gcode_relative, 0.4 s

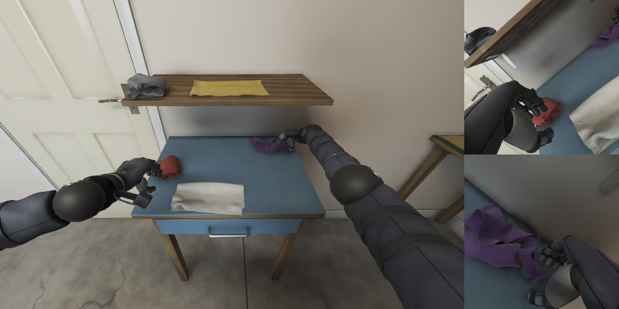R 846 -268 824, 26 1 -97, 96 7 26, 48, tips 15 15 124, 21 78 125, 4 78 125, -13 78 122, -28 81 109. L 515 234 931, 42 -6 -91, -90 13 -42, 28, tips 15 -25 124, 21 -68 125, 4 -69 125, -13 -69 122, -28 -71 109. Base. Head 0 38. Camera 136 0 1329, 79 0 -62, 0 -100 0

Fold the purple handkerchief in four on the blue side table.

T1 G91 G1 X0.6 Y-0.2 Z-1.0 A0.0 B-0.5 C0.1 S35.1
T1 M100 (thumb) 0.1 7.2 0.0
T1 M100 (index) 0.0 -6.8 0.1
T1 M100 (middle) 0.0 -5.4 0.0
T1 M100 (ring) 0.0 -7.3 0.1
T1 M100 (little) -0.1 -7.6 0.0
T2 G91 G1 X0.0 Y0.0 Z0.0 A0.0 B0.0 C0.0 S28.6
